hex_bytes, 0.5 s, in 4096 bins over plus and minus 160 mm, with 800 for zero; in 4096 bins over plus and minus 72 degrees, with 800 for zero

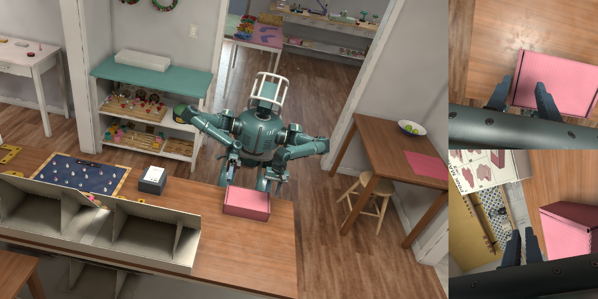R 197 1086 1218, -12 28 -95, 5 96 28, 9. L 405 1069 1141, -3 98 -18, -99 -1 13, 40. Base. Camera 1233, 9 59 80, 99 -16 0

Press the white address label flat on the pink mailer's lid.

DCD7DF87C7AD811805DF1800800800800800800A26800800800
